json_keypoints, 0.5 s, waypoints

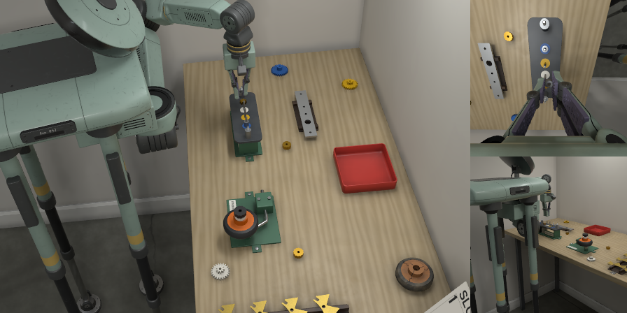R 492 60 168, 0 1 -100, -98 20 0, 12. Base. Camera 122 -1267 1337, 17 67 -72, 96 -29 -4
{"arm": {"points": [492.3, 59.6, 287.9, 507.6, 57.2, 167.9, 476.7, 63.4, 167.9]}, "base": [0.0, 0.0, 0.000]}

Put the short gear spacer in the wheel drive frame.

{"arm": {"points": [497.2, 38.9, 257.8, 507.1, 36.8, 137.9, 487.5, 40.8, 137.8]}, "base": [0.0, 0.1, 0.000]}
